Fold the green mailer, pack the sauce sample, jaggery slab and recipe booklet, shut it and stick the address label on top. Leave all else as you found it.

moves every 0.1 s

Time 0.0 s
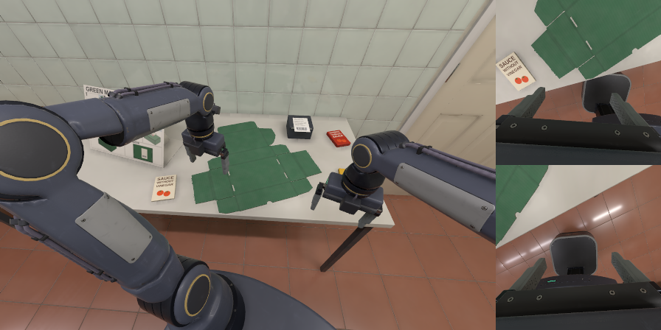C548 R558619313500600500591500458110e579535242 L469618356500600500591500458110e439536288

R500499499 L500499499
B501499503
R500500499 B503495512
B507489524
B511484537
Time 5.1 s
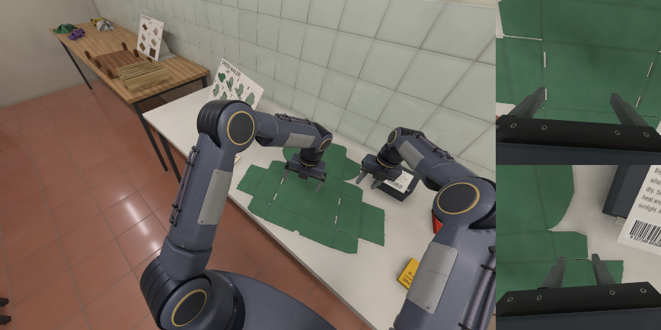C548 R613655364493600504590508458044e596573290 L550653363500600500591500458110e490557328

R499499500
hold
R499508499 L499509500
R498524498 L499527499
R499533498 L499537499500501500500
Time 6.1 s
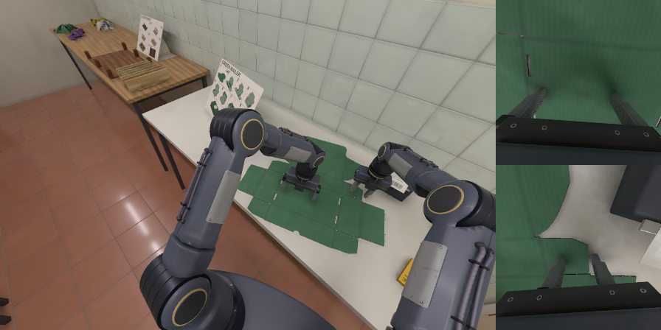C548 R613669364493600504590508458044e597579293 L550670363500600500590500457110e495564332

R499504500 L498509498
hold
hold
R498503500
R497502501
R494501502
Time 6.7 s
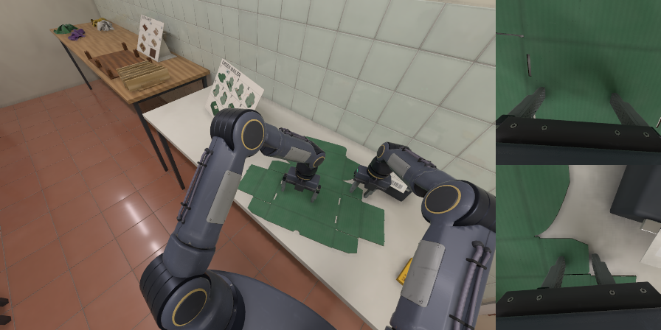C548 R613670365494600503590507458044e597579294 L550670363500600501590500457110e495564333

R492501503
R491501503
R493500503
R493498502
R494495502
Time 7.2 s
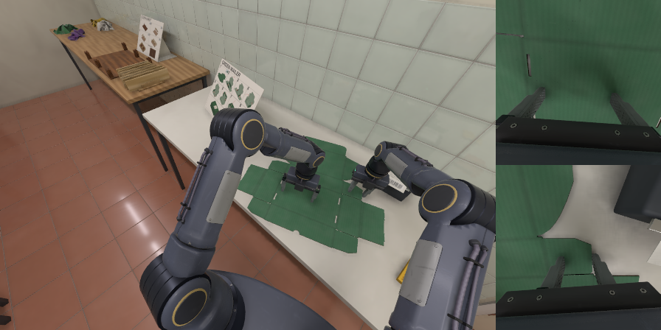C548 R612670365494600503590506457045e595579295 L550670363500600500590500457110e495564333

R494491502
R493487502501500502500
R492484503502500504500
R490480503503500506500
R486476505505500511500
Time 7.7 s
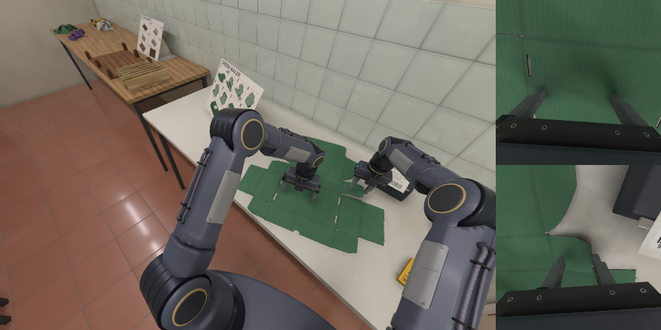C548 R611663366491599505590510457045e596577293 L550670363500600500590500457110e495564332

R482473507506500515500
R477473509507500517500
R472476512507500517500
R466483514506499513500
R462490516504499508500
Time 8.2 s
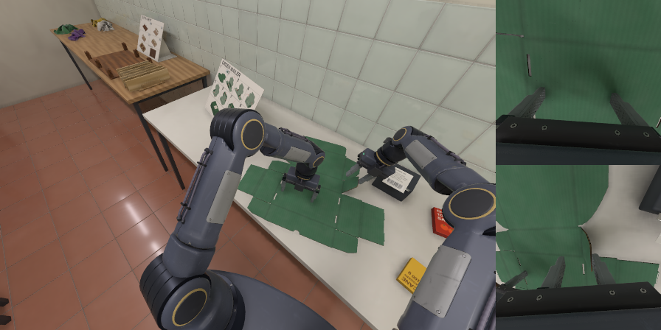C548 R601650370468594515585535460044e600575289 L550670363500600501590500457110e495564333

R461501517501500503500
R461511516499500499500
R465523515498500496500
R470529513498500494500 L498509498
R477530510497500494500
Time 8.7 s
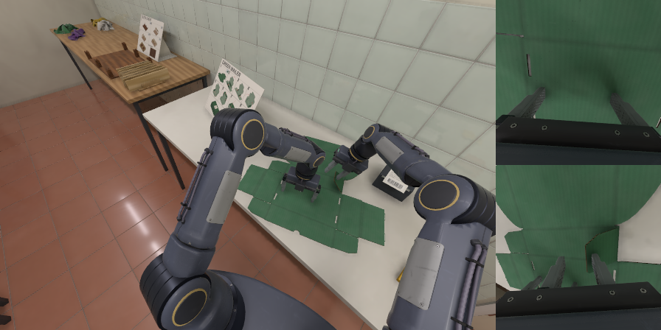C548 R584656378471595514586532459044e591577296 L550670363500600500590500457110e495564332

R485529506497500494500
R494524502
R497516500500500498500
R500508499
R501503499
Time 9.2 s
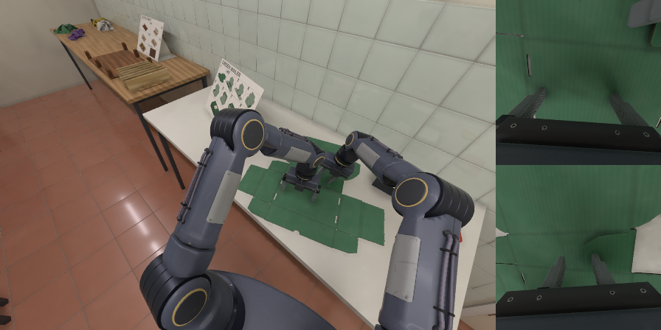C548 R580666380477597511587526459044e587582301 L550670363500600501590500457110e495564333

R509489495499500498500
R520472490498500495500
R531459485497500493500
R534460483496500493500
R525474488497500495500
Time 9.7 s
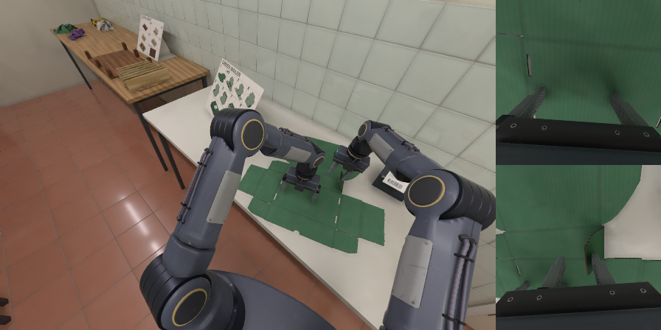C548 R591652375485599507589516458044e587574296 L550670363500600500590500457110e495564332

hold
hold
hold
hold
R512494483499500497500
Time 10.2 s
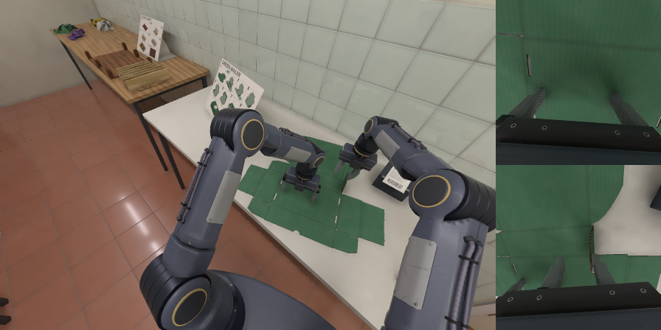C548 R594650373487599506589514458044e587573295 L550670363500600500590500457110e495564332

R524490466498500495500
R532492455498500495500
R529500455
R529505454
R529508454
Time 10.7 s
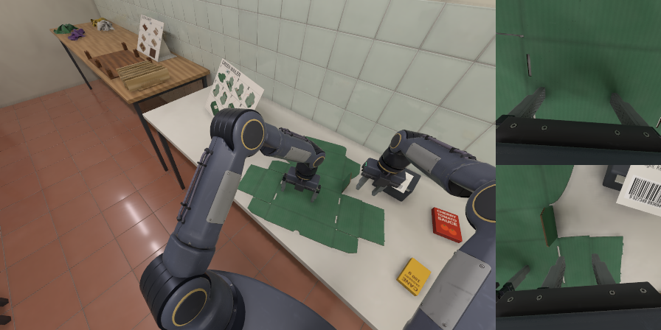C548 R609649351493600504590508457044e594560281 L550670363500600500590500457110e495564332

R527514455
R525519457e518493475
R520526460
R516531465
R509533478
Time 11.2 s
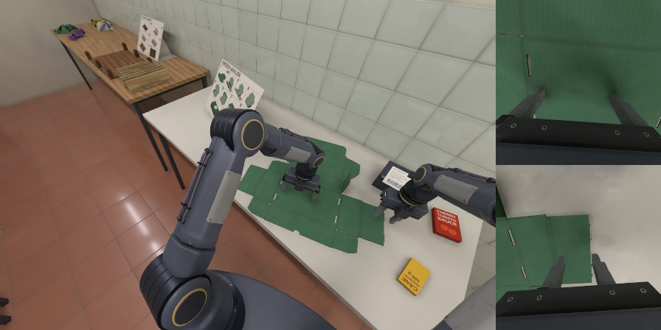C548 R619662331493600504590508457044e602557270 L550670363500600500590500457110e495564333

R503529493
R498521500
R497513501
R495505501
R494501502
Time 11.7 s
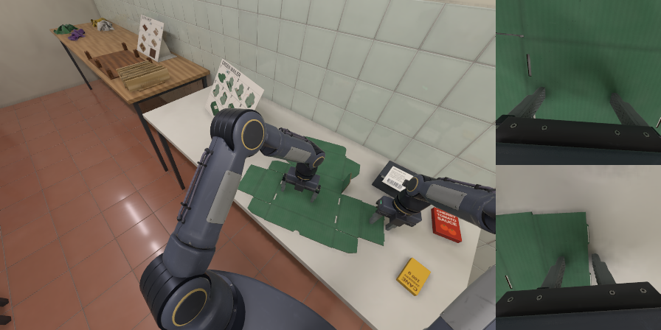C548 R619670331494600503590507457045e604561272 L550670363500600500590500457110e495565333

R493501503
R492500503
R494498502
R496495501
R496491501
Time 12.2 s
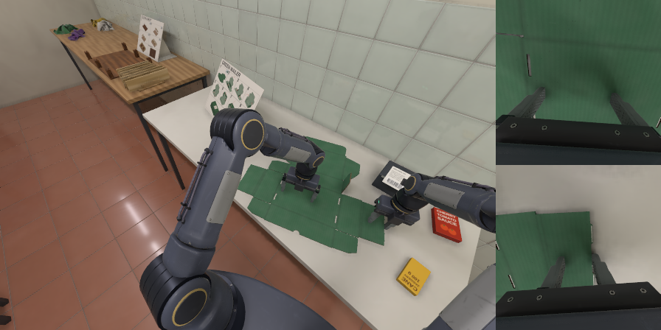C548 R618669331494600503590507457045e603560273 L550670363500600500590500457110e495564333

R495488502
R493485503
R491482504
R488481505
R486482506
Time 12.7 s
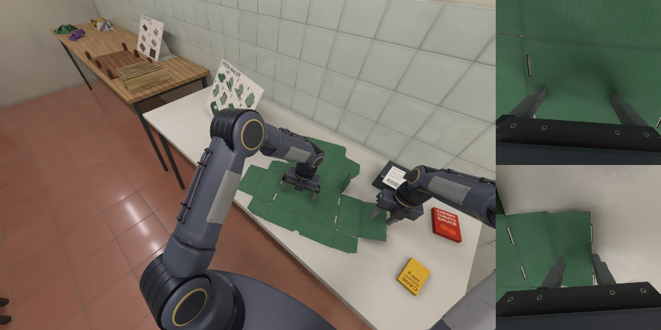C548 R616661332494600503590507457045e601557271 L550670363500600500590500457110e495564333

R484483507502500503500
R486486506503500507500
R501502499506499513500
R516518492508499518500
R519526491510500521500
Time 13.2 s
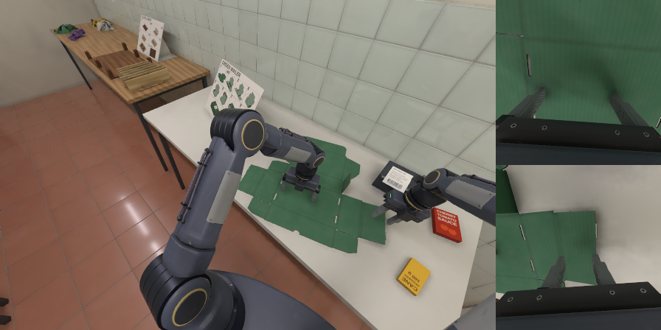C548 R618662331476596511587526459044e606559266 L550670363500600500590500457110e495565333

R512521494510501520500
R503513497507500515500
R498505500504500509500
R492499504502500504500
R489497505501500502500
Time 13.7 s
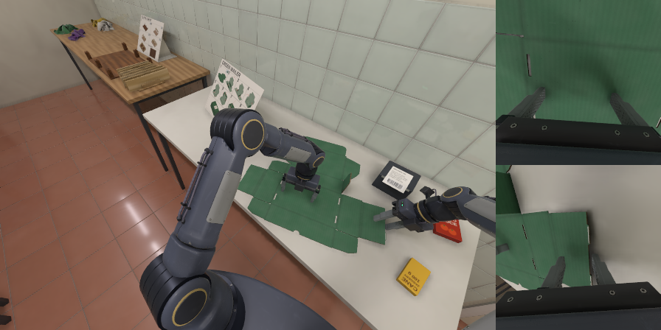C548 R618666331458589520580546462044e617568262 L550670363500600500590500457110e495564333

R489491505501500501500
R490484504
R489480504
R486480506
R476477511499500499500
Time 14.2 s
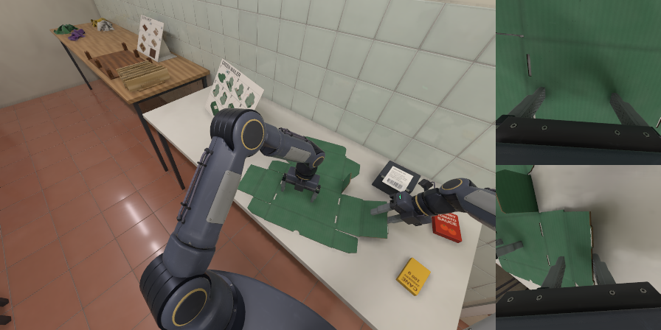C548 R613658334458588520580547462044e614564261 L550670363500600500590500457110e495564333

R465473516498500497500
R460471518497500494500
R460471518497500492500
R467476515497500492500
R473481511497500493500
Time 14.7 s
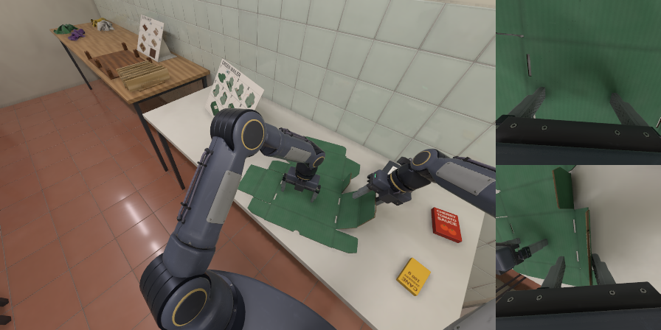C548 R595645342468594515585535460044e602554265 L550670363500600500590500457110e495564333

R485490506498500496500
R495496502
hold
hold
R492500480499500498500
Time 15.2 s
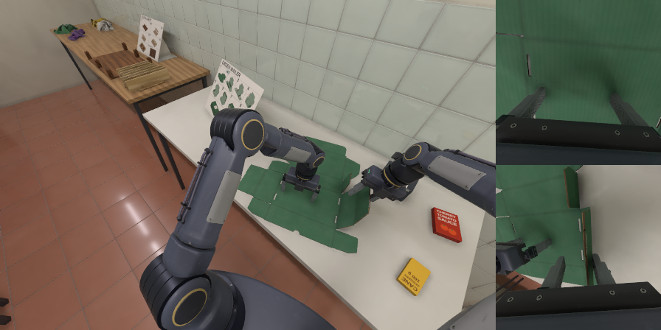C548 R593643343471595514586532460044e599553266 L550670363500600500590500457110e495564333

R485502460498500496500
R481502448498500496500 L498509498500500500500
R483505450497500495500
R492515456496500492500
R501528464494499488500
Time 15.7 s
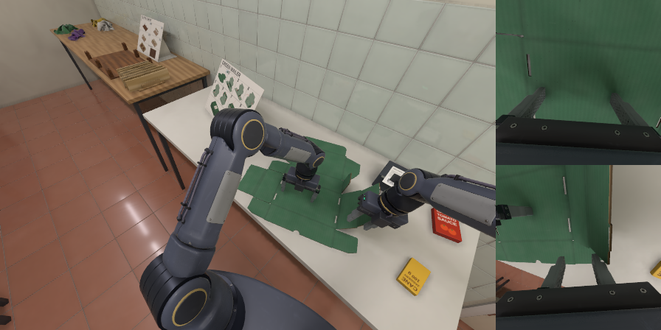C548 R586648319482598509589520458044e593543253 L550670363500600501590500457110e495564333

R508540475494500488500
R508546486495500491500
R505542494497500495500
R501534498
R498521500
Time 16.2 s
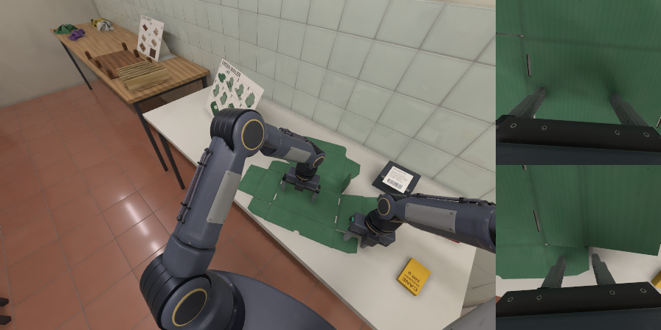C548 R589668314493600503590508458044e593547263 L550670363500600500590500457110e495564333

R497512500
R496505501
R495501502
R493501503
R493500503
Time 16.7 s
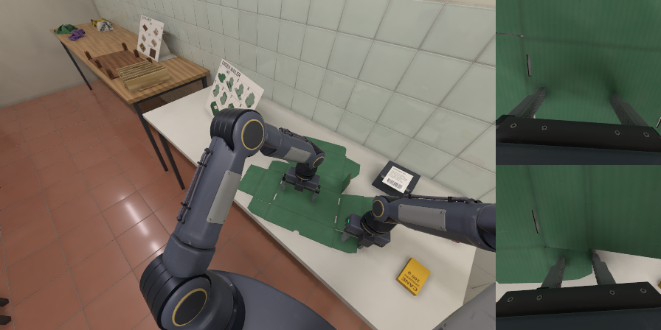C548 R588670315494600503590507457045e592549267 L550670363500600501590500457110e495564333

R495498502
R495495502
R495491502
R494488502
R493484503502500503500
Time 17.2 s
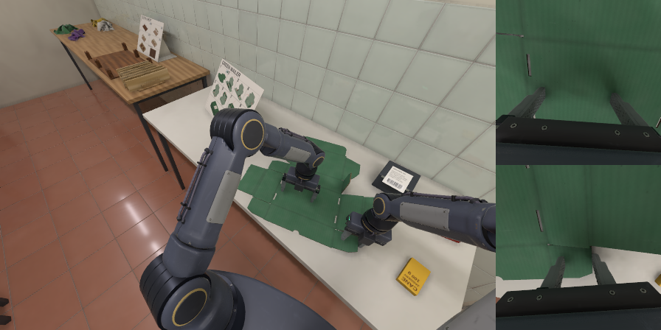C548 R587666315494600503590507457045e591547265 L550670363500600500590500457110e495564333

R491480504503500506500
R488476505505500511500
R484473507507499515500
R479473510508499516500
R474475512508500516500
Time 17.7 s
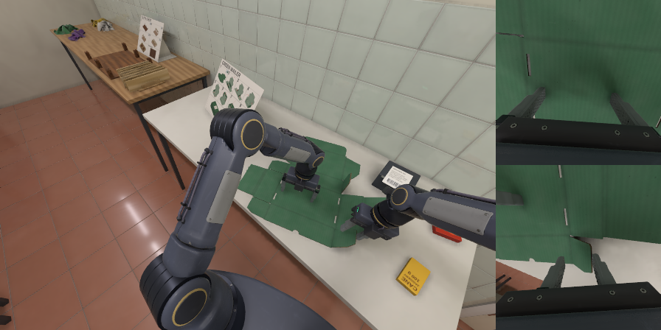C548 R581654318475596512587528459045e595545254 L550670364500600501590500457110e495565333

R468481515507500513500
R464489517504500508500
R461500518502499503500
R462510518500499499500
R465522516498500496500
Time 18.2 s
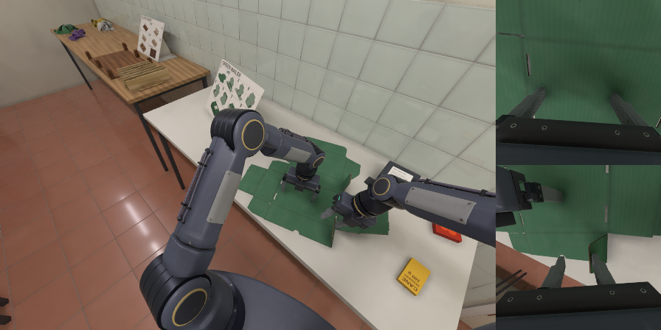C548 R565651326468594515585535460044e594545257 L550670363500600501590500457110e495565333

R469529514497500495500
R477530509497500494500e485511535
R487530505498500494500
R493525503499500496500
R497516501
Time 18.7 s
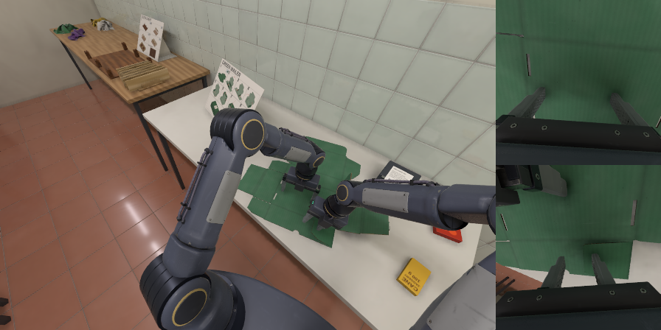C548 R556665330477597511587526459044e586550274 L550670363500600501590500457110e495564332

R499508500
R501502499500500500500
R509488495499500498500
R520471490498500495500
R530460485497500493500
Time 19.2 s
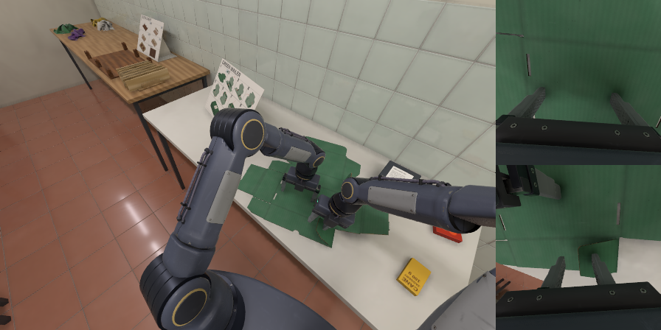C548 R561658327482598509589521458044e585547270 L550670363500600501590500457110e495564332

R535460483496500492500
R524476488
R510489495
R501499499
hold
hold
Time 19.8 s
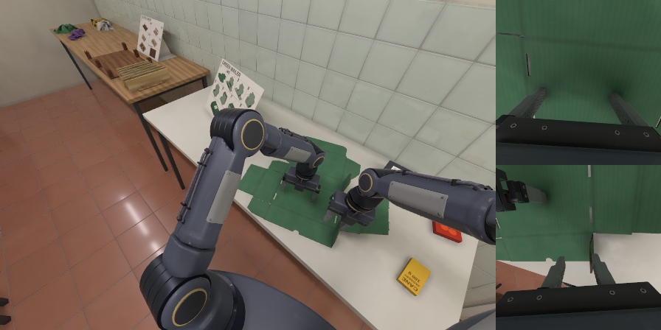C548 R570650323487599506590514458044e585542260 L550670363500600501590500457110e495564333

hold
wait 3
R499498519499500497540 L499502498499499500460
R499496539498500495540 L497495500499499500460
R498496552497500494540 L489487514499499499460
R498498551497500493540 L481480529499500497460
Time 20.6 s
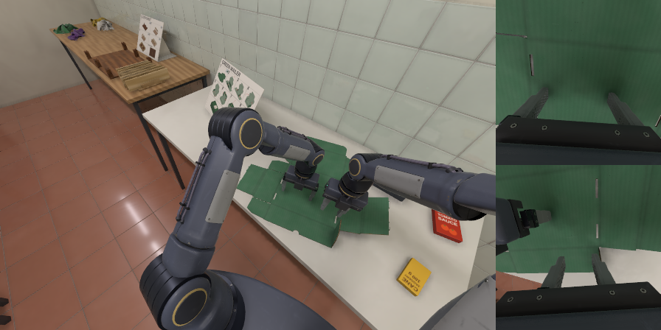C548 R569649336492600503590508457050e582546270 L548668365500600499590500457093e493564332

R497506549498500493540 L476478538499500496460
R497516544498500494540 L476479539499500496466
R499532528499500497531 L478481539499500497500
R500543513 L478484541499500497500
R501539502 L480492542
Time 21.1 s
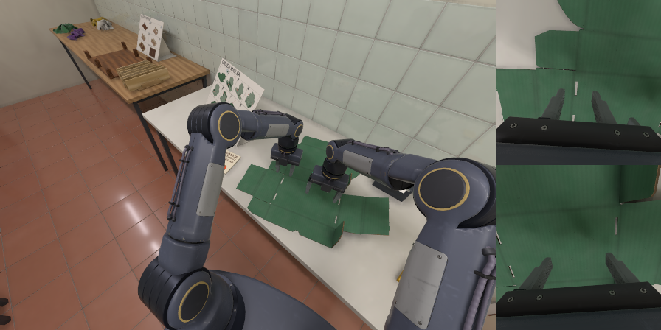C548 R569660354500600499590500457097e576559289 L537658385506600497590493457044e482565338

R500530499 L482498544
R500522498 L485510540
R500518497 L488519532500500500500
R500510497 L493526518
L499527506
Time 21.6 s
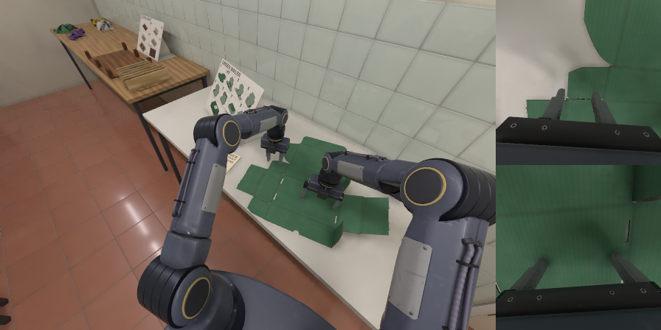C548 R569670354500600501590500457109e576563293 L530664403507600496590492457044e482578346

R500510497 L502521500e501514506
L502512498
L504505498
L506501497
L507501496
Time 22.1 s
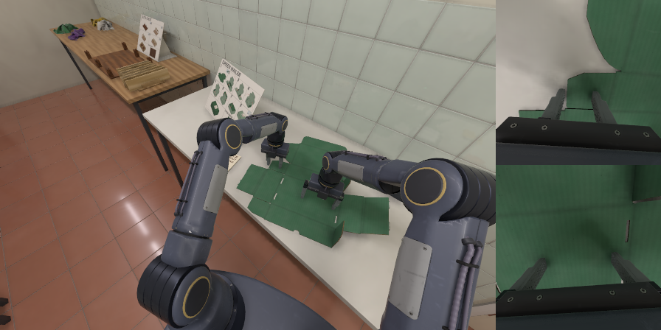C548 R569669354500600501590500457109e576563293 L531670403507600497590493458045e483582348

L506500496
L505498497
L505495497
L505491497
L505487496
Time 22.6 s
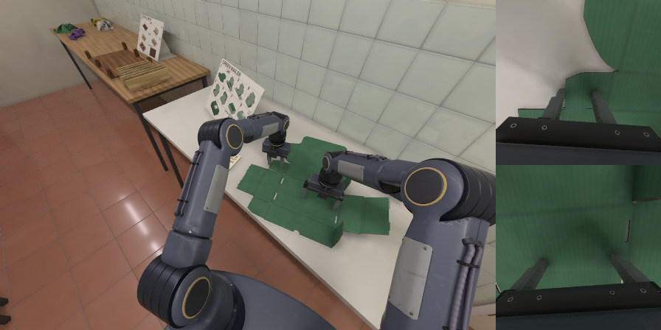C548 R569669354500600500590500457109e577563293 L532668403506600497590493458045e483581347

L507484496498501497500
L509480495497501494500
L512476493495500489500
L516472491493500485500
L521473489492500484500
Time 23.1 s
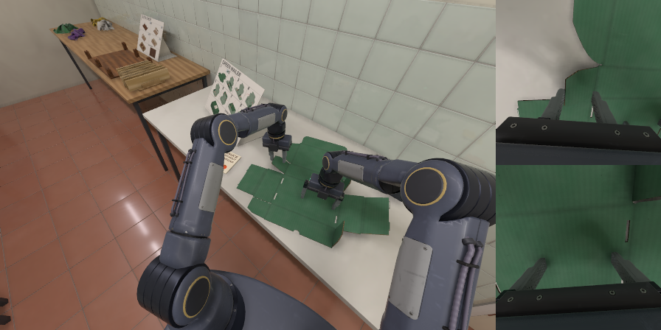C548 R569669354500600501590500457109e577563293 L535658402518598492589480458045e479578347

L527474486492500484500
L532482484494501487500
L535489482496501492500
L538500481499500497500
L538510481501500502500
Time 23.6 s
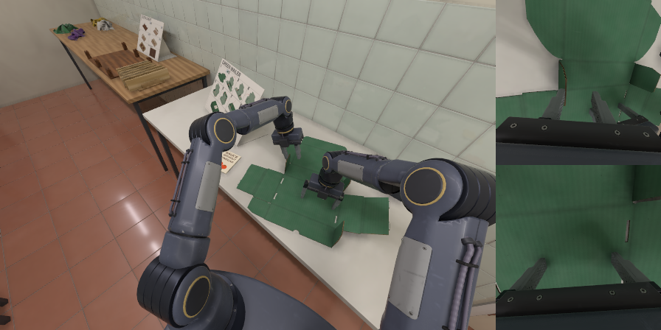C548 R569669355500600501590500457109e576563293 L550649395534593484584463460044e480577346

L534522483502500505500
L530529485502500506500
L522530489503500505500
L514530492503500505500
L506524496502500504500
